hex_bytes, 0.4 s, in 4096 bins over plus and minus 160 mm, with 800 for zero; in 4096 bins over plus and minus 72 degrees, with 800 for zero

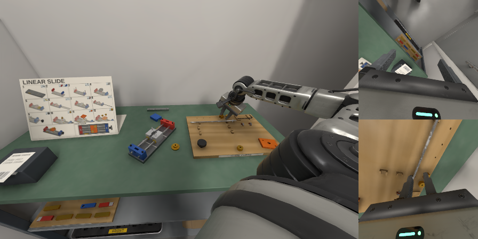R 247 362 539, -3 92 38, -62 -32 72, 27. L -450 142 13, 0 100 0, -73 0 -68, 110. Base. Head -43 36. Camera 444, 0 59 81, 100 0 0

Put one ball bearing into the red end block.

5FD5927DF7B07A04C5C0D800800800800800800000800800800800800
